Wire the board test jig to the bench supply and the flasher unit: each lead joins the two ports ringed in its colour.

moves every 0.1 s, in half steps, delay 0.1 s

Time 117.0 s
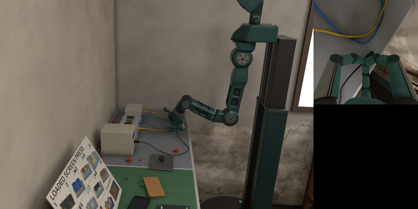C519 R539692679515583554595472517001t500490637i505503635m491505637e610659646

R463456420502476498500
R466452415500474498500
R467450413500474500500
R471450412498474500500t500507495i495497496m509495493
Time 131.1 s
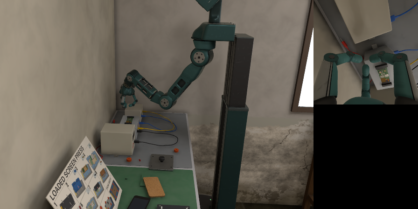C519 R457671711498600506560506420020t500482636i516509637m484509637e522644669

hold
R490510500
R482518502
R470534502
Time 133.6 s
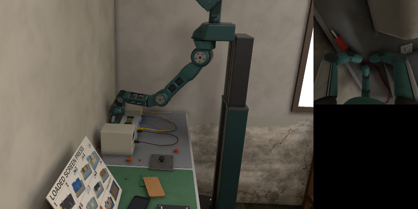C519 R441703707500600507561506421020t500482636i516509637m484509637e514639667

hold
hold
R500504500500500500500t500502500i497499500m502499501
Rt500505500i496497500m504498501
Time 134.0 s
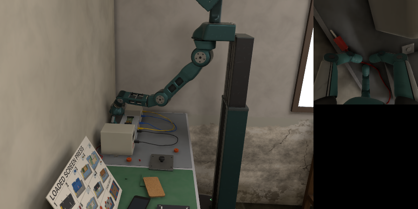C519 R441704707499600507561506421020t500482636i516509637m484509636e513639667

hold
Rt500504500i496497500m504498500
Rt500504500i496497500m504498500
Rt500504500i496497500m504498500
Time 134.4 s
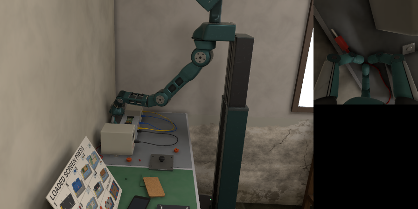C519 R440704707499600507561506421011t500487636i512507637m488507636e513639667

Rt500505500i496497500m504498501
Rt500505500i496497500m504498501
Rt500503500i496497500m504498500
Rt500500499i495497500m505497500
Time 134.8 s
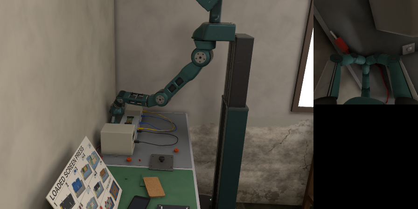C519 R440703707499600507561506421002t500490638i507504637m491505637e513639667

Ri495497499m501499499
R502506502t500506496i493496494m506496495
Rt500514490i484491484m516491485
Rt500520484i477487473m524486475
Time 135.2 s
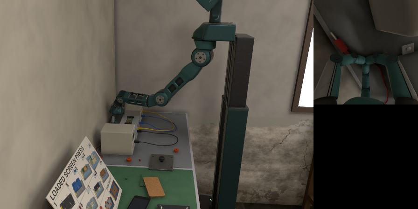C519 R440703707499600507561506421001t500491637i506503638m491505637e513639667

Rt500520482i475485470m525485472
hold
hold
hold
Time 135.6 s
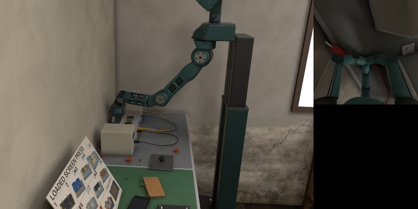C519 R440703707499600507561506421000t500493636i506503637m492505637e514639667

hold
hold
hold
R502498502
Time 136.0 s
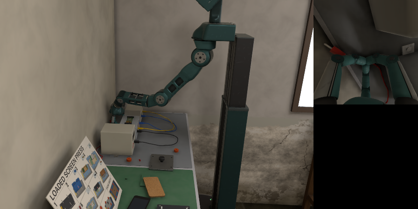C519 R440703707499600507561506421000t500493636i506503637m492505637e514639667

R502492502
R502480502
R504470499
R506466499
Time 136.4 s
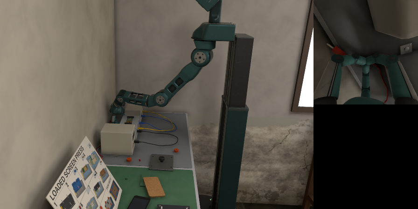C519 R441702707499600507561506421000t500493636i506503637m492505637e514640667

R506468499
R504476499
R504484499
R502492500
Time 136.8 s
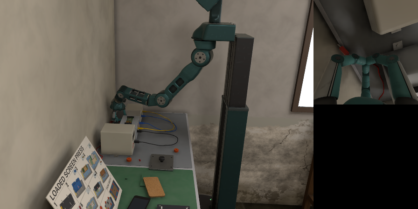C519 R442695707499600507561506421000t500493636i506503637m492505637e515641667

hold
hold
R500490500
R500476500
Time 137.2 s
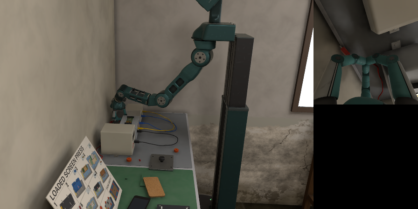C519 R442694707499600507561506421000t500493636i506503637m492505637e515641667

R500458502
R500444502
R500432500503502503500
R501426496503502505500
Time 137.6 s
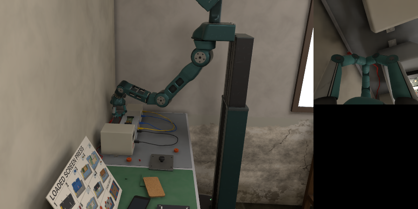C519 R442686707499600507561506421000t500493636i506503637m492505637e515640667

R504422489504504509500
R505418485505506513500
R508416480508508519500
R510416478509508523500
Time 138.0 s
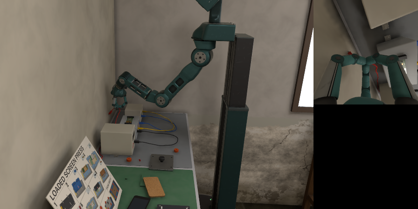C519 R443669706492599510558513419000t500493636i506503637m492505637e515641666

R511414473507508525500
R512414469505508525500
R507416466507508525500
R503416465507506525500
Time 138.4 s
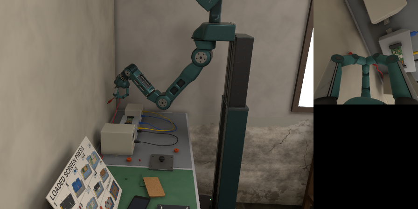C519 R444650700474595517549528417000t500493636i506503637m492505637e517643662

R496416462507504523500
R493418458507502521500
R489420457506500519500
R487422456504498518500
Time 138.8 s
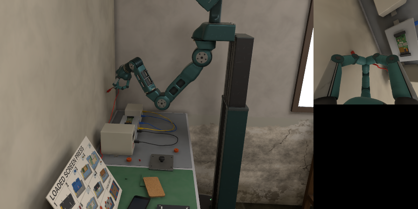C519 R444632692458588523540541418000t500493636i506503637m492505637e514641658

R484422454504498518500
R484424452503498516500
R485424450503498516500
R487424448503496516500
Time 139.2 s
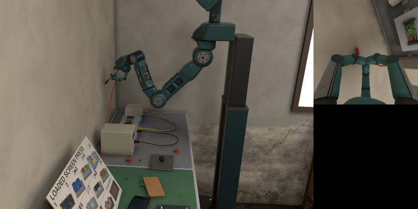C519 R440615682447581525535548420000t500493636i506503637m492505637e506636652

R491424447501496516500
R493426446501498514500
R497428446499498515500
R501428445499496515500
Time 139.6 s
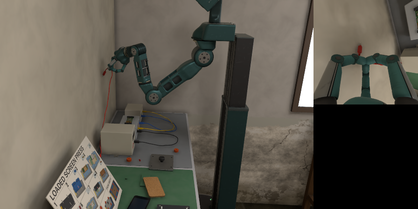C519 R438599671438574525531553421000t500493636i506503637m492505637e499628644

R506426443497496517500
R509428445495496515500
R513432446495496513500
R514440452495498513500
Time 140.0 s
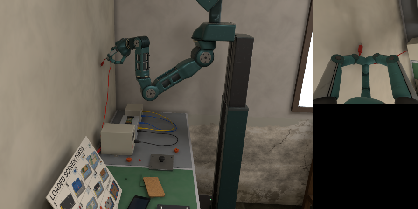C519 R438583659429567522527555421000t500493636i506503637m492505637e494619634

R513454463494498511500
R509470476495498507500
R504486489
hold
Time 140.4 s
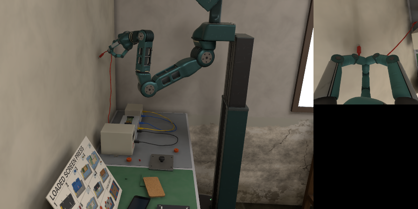C519 R441572650423562518524554419000t500493636i506503637m492505637e492612626

hold
hold
hold
hold
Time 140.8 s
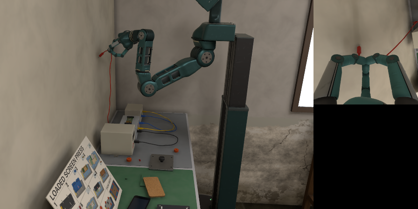C519 R441572650423561518524554419000t500493636i506503637m492505637e492612626

hold
hold
hold
hold
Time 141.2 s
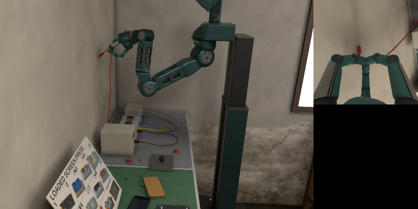C519 R441572650423561518524554419000t500493636i506503637m492505637e492612626

B498500500
B491500500
B480500500
R508496500 B467500500
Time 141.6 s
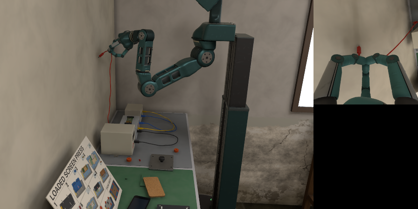C519 R442572650423562518524554419000t500493636i506503637m492505637e493612626

B455500500
B446500499
B440500499
B436500499
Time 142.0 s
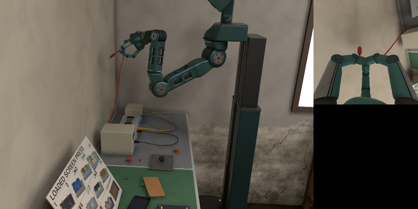C519 R460572649423562518524554419000t500493636i506503637m492505637e511612625

B436500500
B438500500
B443500500
B451500499
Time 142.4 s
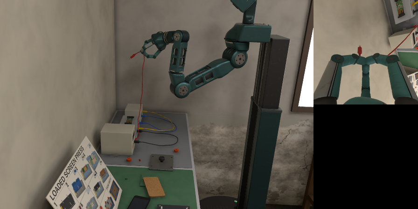C519 R488572647423561518524554419000t500493636i506503637m492505637e538612623

B461500500
B472500500
B485500500
hold
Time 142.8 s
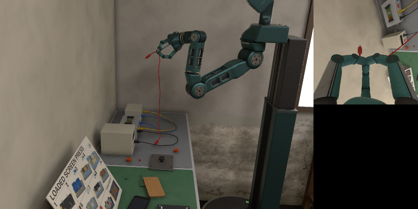C519 R506571646423561518523554419000t500493636i506503637m492505637e556612622

hold
hold
hold
hold
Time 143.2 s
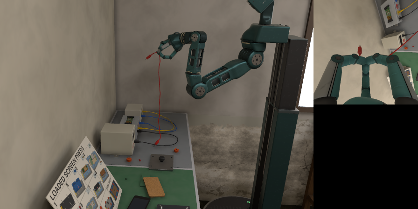C519 R506572646423562518524554419000t500493636i506503637m492505637e557612622

hold
hold
hold
hold
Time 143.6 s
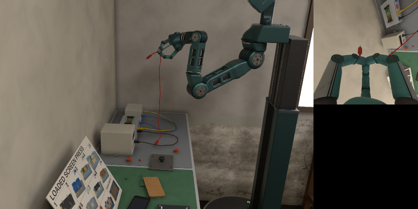C519 R506572646423561518524554419000t500493636i506503637m492505637e557612622

hold
hold
R504508511502502498500
R505520525503506495500
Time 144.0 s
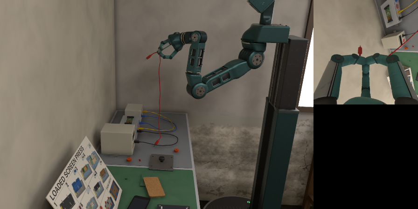C519 R506572646423561518524554419000t500493636i506503637m492505637e557612622

R512534545504512491500
R519544561506516489500
R528552572505518487500
R530556575507520484500
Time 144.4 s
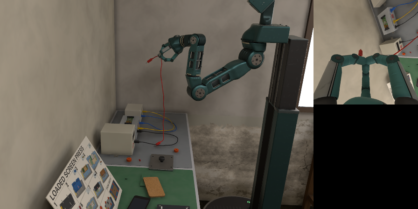C519 R509579655429565526521555419000t500493636i506503637m492505637e558617627

R532556575507520484500
R534554574509520484500
R533552577509518484500
R529550578511516483500
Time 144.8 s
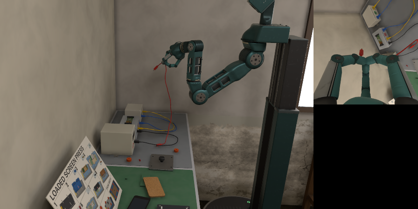C519 R516591672441571539515557419000t500493636i506503637m492505637e562625636

R525550580513512483500
R520550582512510481500
R514552583512508481500
R507554582513504483500
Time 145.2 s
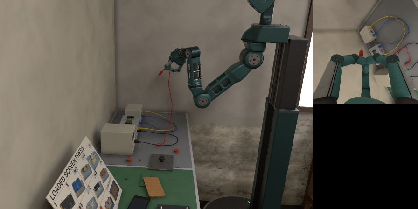C519 R522602689455574550515562423000t500493636i506503637m492505637e569633646

R505556581513500483500
R505558581511498483500
R508564576507498484500
R512566573503496487500
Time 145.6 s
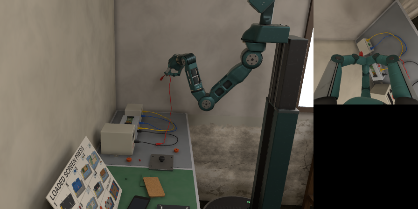C519 R524614707466575557523565428000t500493636i506503637m492505637e578641656

R515570568502496489500
R520572565500496490500
R523574560498498490500
R529576557496498493500
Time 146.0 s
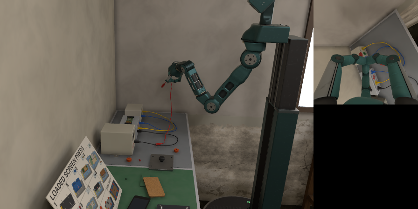C519 R527629722471577557531564429000t500493636i506503637m492505637e589647661

R532578553494498493500
R535580548493498495500
R538580543491500498500
R539578537491500498500
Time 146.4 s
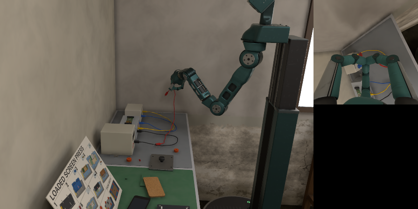C519 R534646734475581553535559427000t500493636i506503637m492505637e599651664

R536576533492500500500
R533576530494502499500
R530576526494502501500
R525574523494502501500
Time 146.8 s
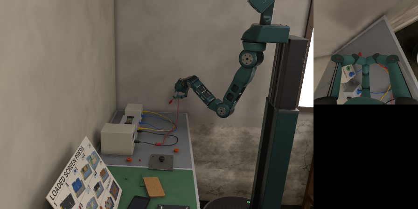C519 R541663741476584548535554423000t500493636i506503637m492505637e607654663

R519572521
R512572516
R508568509500500500500
R506564501
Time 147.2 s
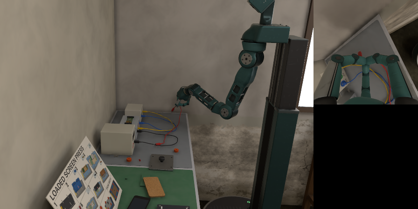C519 R546679746476585546534552422000t500493636i506503637m492505637e612655662

R507556492
R507548486
R506542482
R504538481
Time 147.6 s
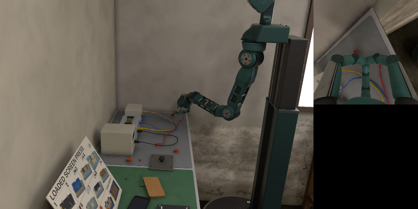C519 R547691745476586546535552422000t500493636i506503637m492505637e615656659

R504534481
R506530480
R505522485
R504518489498500500500
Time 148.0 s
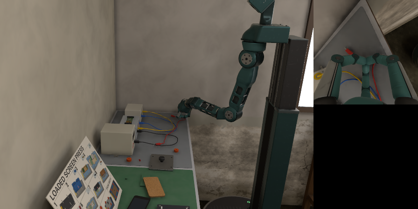C519 R548698741476585546535552422000t500493636i506503637m492505637e617657656

R501512496
hold
hold
R500500502
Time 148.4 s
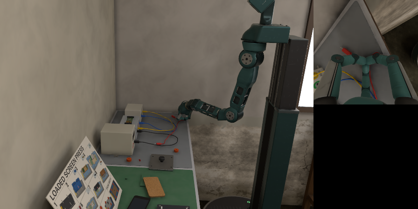C519 R549701739476586545535551421000t500493636i506503637m492505637e618657655

hold
hold
hold
hold
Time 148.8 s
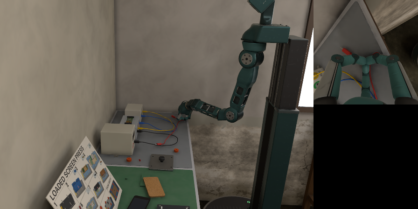C519 R549701739476586545534551421000t500493636i506503637m492505637e618657655

hold
hold
hold
hold
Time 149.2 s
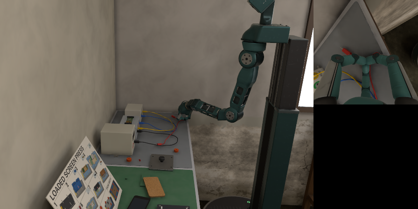C519 R549701739476586545535551421000t500493636i506503637m492505637e618657655

hold
hold
Rt500519483i475486472m525486474
Rt500512488i483490481m518490482
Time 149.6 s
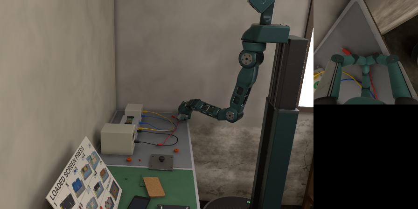C519 R549701739476586545535551421000t500493636i506503637m492505637e618657655

Rt500498497i498499493m503498494
Rt500489500i509505499m493504500
Rt500488501i511506500m492505501
Ri512507502m491505502
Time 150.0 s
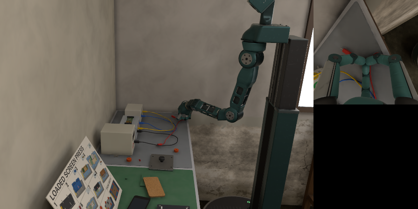C519 R549701739476586545535551421008t500487635i509505634m489506635e618657655

Rt500497501i509505502m496502501
Ri506504501
Ri504502501m501499500
hold
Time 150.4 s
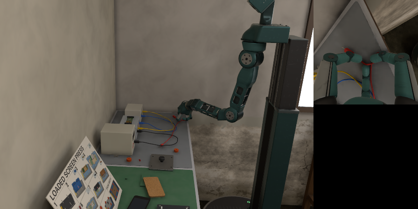C519 R549701739475586545535551422023t500481637i518510636m483510637e618657655

R500498500i502501502
R500488500i501501502
R500476502i500500502
R500462502i498499500
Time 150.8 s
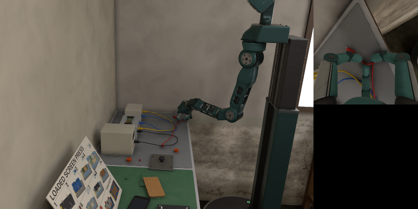C519 R549699739475586545535551422023t500481637i519511637m484509636e618657655

R500454500i497498499
R500460498
R500472498
hold
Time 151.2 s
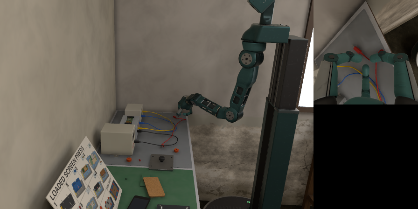C519 R549691739475586545534551421021t500481637i517510637m484509636e618657655

R498496500500498500500
hold
hold
R502500500497504503500
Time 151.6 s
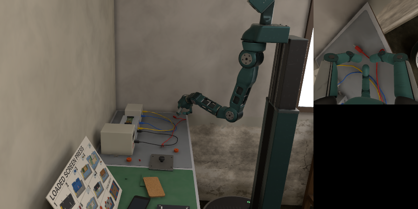C519 R548690739475586545535551422021t500481637i517510637m484509636e618657656

R502500500493508508500
R500500500487514517500
R500502498478520523500
R498500498472526531500
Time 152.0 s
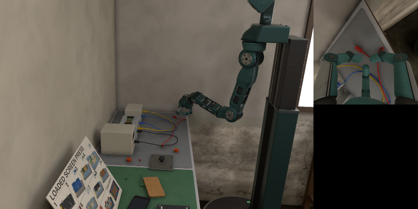C519 R548690739471586541525548416021t500481637i517510637m484509636e618657656

R496498499469530535500
R496494501468534540500
R494490501466538542500
R492488502466540542500
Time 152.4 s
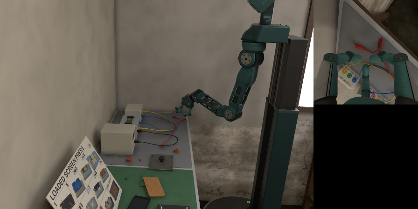C519 R547689739455585529493529405021t500481637i517510637m484509636e617657658

R493488504466540542500
R493486504468540542500
R493484504468540540500
R493484506466540540500
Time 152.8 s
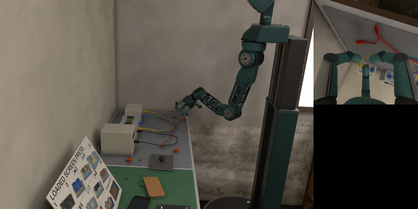C519 R545686739438574525460498409021t500481637i517510637m484509636e617657660

R491486506466540540500
R493488506467542538500
R495488505467542538500
R495490503465544538500
